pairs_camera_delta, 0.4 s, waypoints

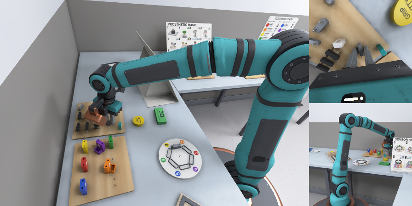R -205 81 713, -10 75 65, 93 31 -21, 21. Camera 1353, 10 -75 -65

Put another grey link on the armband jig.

position x=+0 y=+1 z=+1 grip=-21
